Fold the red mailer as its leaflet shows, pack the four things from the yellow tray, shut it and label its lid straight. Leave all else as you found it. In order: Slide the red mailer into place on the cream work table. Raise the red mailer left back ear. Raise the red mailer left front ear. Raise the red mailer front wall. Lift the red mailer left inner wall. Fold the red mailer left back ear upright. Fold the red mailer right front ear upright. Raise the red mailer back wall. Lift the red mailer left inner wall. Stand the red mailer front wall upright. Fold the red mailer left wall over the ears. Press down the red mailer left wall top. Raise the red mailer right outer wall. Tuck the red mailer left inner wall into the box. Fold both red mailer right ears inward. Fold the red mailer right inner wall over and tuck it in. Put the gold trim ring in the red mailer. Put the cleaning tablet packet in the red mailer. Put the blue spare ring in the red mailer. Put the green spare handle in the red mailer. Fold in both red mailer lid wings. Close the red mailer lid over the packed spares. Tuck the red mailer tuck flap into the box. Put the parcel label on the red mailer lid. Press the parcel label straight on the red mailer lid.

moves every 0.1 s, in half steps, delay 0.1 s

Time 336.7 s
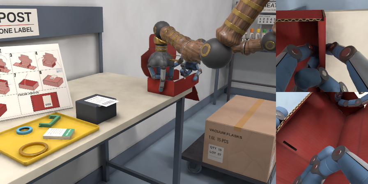C517 R559587626448553433421500561153t500408680i475500611m500581680r517500647e674536605 L527591582500600500514500401011t500517683i515498680m502486680r528501606e567534486

Lt500484492r496503513
Lt500481491i487503493r496502513
Lt500478489r496501513
Lt500477488r496500513
Lt500477488
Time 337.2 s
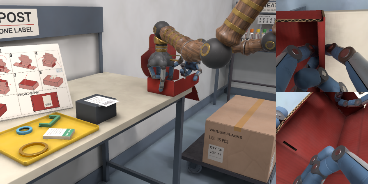C517 R559587626448553433421500561153t500408680i475500611m500581680r517500647e674536605 L527591581500600500514500401010t500515683i515497680m502485680r528500606e567533486

hold
hold
hold
L501506497500500500500
L503510496
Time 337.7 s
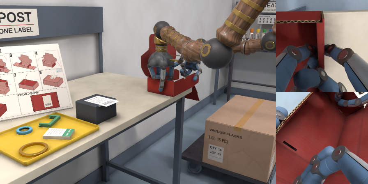C517 R559587626448553433421500561153t500408680i475500611m500581680r517500647e674536606 L527590581500600500513500401010t500513683i515496680m502484681r528499606e567534486

Lt500498498r498501507
L503508494t500502500r496502513
Lt500505501
Lt500503500r496502513
